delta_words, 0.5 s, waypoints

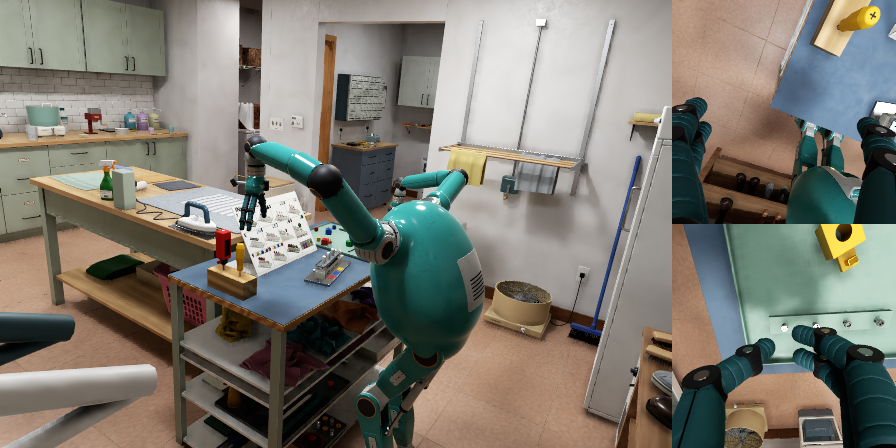R 349 691 2216, 0 100 0, -82 0 57, 14, tips 0 -16 146, 12 15 147, -12 15 146. L -230 441 1417, 0 100 1, 24 -1 97, 126, tips 0 75 145, 12 -74 147, -12 -74 147. Base. Camera 1597, 2 29 96, 100 -7 0

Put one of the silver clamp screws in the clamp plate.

R left 1 down 55 tipaway 0 open 1t500500500i500500500m500500500 L right 0
